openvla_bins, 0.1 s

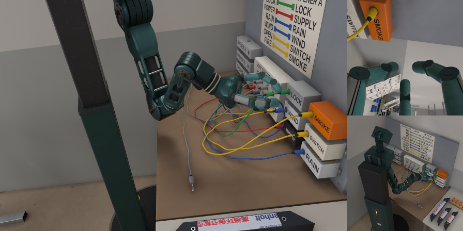R 260 -46 641, 87 22 -44, -26 -57 -78, 27, tips 0 -21 152, 19 11 152, -19 11 152. Base. Camera 605, -11 -85 -52

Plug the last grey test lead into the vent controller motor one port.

119 136 128 136 139 130 47 128 128 128 128 128 128 128 128 128 128 128 128
